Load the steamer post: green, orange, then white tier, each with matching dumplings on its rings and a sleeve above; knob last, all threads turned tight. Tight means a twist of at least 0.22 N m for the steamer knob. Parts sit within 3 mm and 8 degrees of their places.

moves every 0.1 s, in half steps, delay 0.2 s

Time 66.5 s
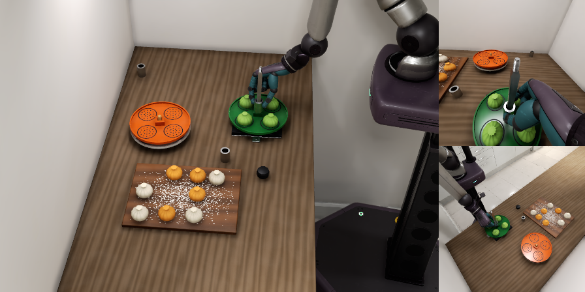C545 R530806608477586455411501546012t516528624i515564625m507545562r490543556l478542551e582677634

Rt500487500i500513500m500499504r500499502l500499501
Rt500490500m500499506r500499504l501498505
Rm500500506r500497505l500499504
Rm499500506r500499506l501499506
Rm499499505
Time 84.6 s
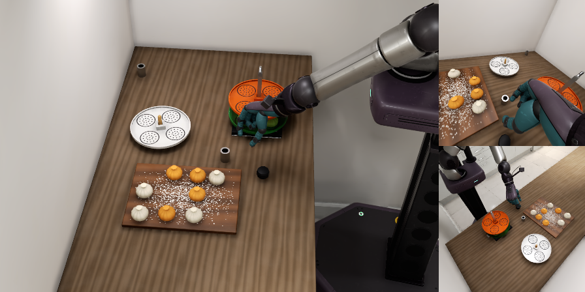C545 R517793555470592475437500577021t515521624i515572625m506543574r490540566l478539560e614685527

R398516426505456496500
R398516426505456496500
R399518427507456497500
R400522425505456499500
R401524423505456499500
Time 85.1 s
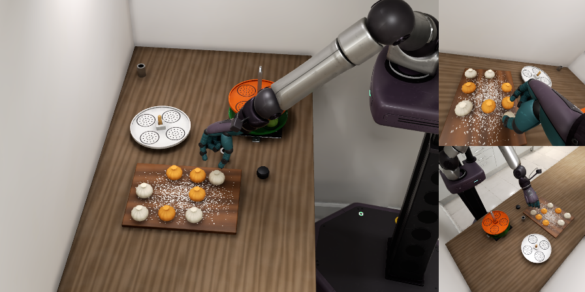C545 R495798537484595472415501552021t515522624i515572625m506543574r490540566l478539560e593686536

R405526421505458499500
R410526421505460499500e407564556
R422526424505462499500
R442522441503474499500
R466518460502486501500
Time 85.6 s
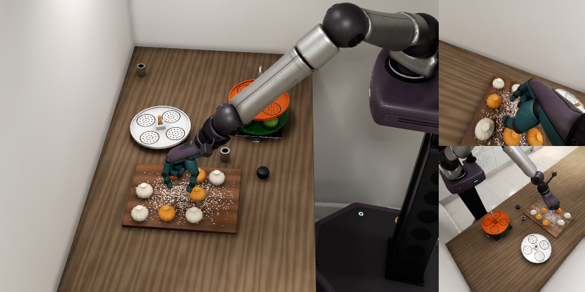C545 R473804519494596473402500521021t515522624i515572625m506543574r490540566l478539560e572696547

R487512478
R499506490
hold
hold
hold
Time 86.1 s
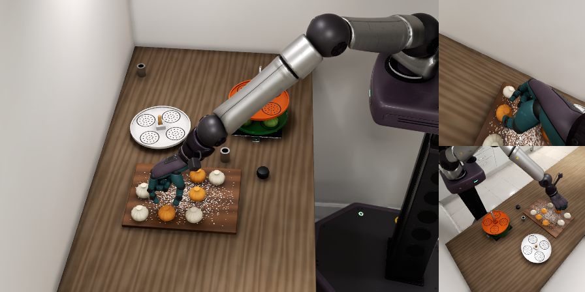C545 R467807512497597475401500512021t515522624i515572625m506543574r490540566l478539560e564706551

R504510500t500505500i500495500
R504522500
R504530500t500505500i500495500
R502530501t500504500i500495500
R502518501t500504500i500495500
R503508502t500504500i500495500
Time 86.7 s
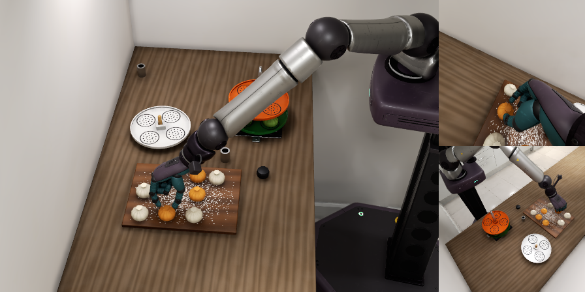C545 R467810512497597474401500513014t515526624i516568625m507543574r490540566l478539560e563708550

Rt500504500i500495500
R503498502t499504500i500495500
Rt500504500i500499500
Rt500501499i500497499
R504490505t501504498i501494498m500500498r500500498l501501498
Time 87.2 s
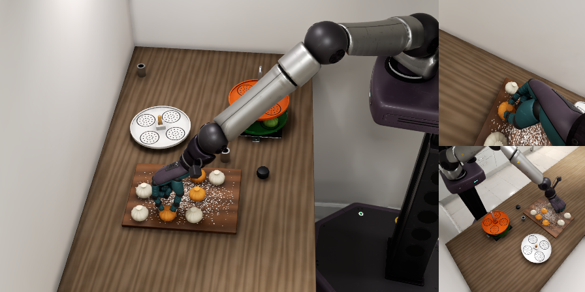C545 R467813512497597474401500513005t515532625i516561626m507543574r490540566l478539560e563710549

R509478512m500500497r500500497
R520462536500502500500m500500497r500500497l501500497
R531450564t500504499m500500497r500500497l500500498
R541444591500504500500m500500497r500501498l500500498
R548444606498504499500
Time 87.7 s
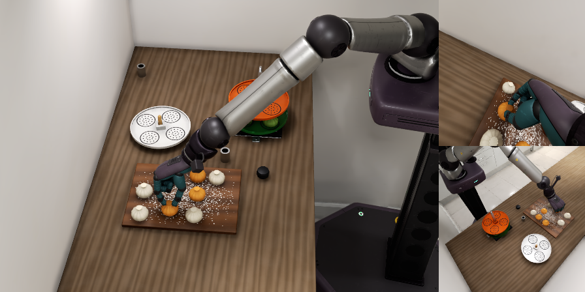C545 R469809515496597474401500513004t516532624i516559625m507543571r490540563l479539557e564706550

R548448616498506499500
R548452621500506500500
R549458624
R549462624501504498500
R550466625501506498500
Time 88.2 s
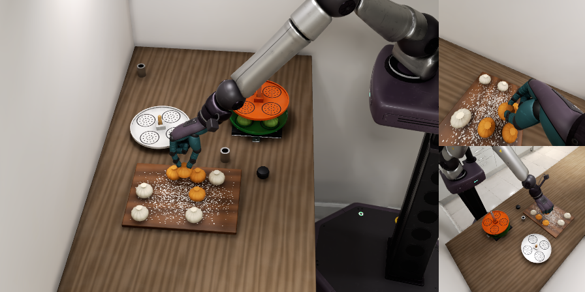C545 R478798540495596474401500517004t515532624i516559625m507543569r490541561l479539556e569687563

R550468625
R550472625500506500500
R552474626
R554476627500506500500
R557476626
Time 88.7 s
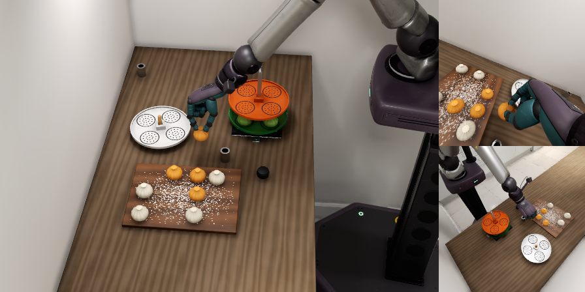C545 R489791567494597475402500521003t515532624i516559625m507543569r490541561l479539556e574673582

R559478623500504500500
R563480620
R568480619
R573480615
R583480609
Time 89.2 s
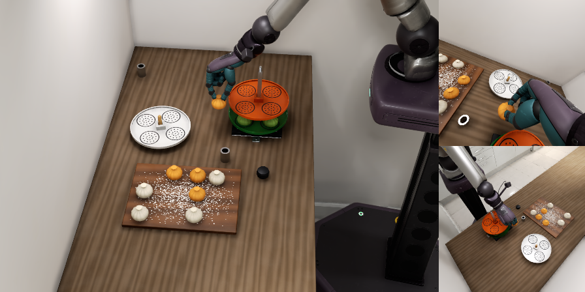C545 R502786595493597475403500524003t515532624i516559625m507543569r490541561l479539556e582666605

R591480600
R603484584
R609488564
R607498535
R600510509e554484500
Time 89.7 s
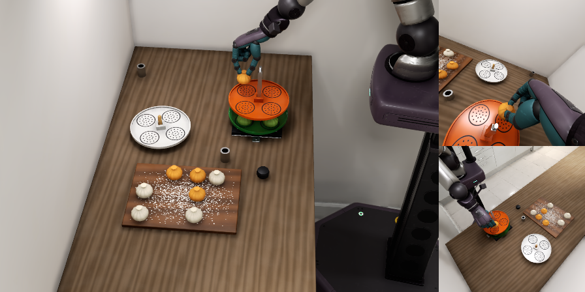C545 R521782617493597475403499524003t515532624i516559625m507543569r490541561l479539556e602662629

R582530489
R561546481
R536552482
R520546491
R508530498501502498500
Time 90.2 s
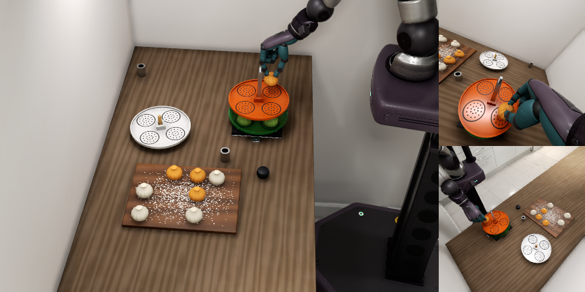C545 R540787617493597475403499524003t515532624i516559625m507543569r490541561l479539556e611659630

hold
hold
R503498499500500500500
hold
Rt501504499i500497499r500500499l500501499
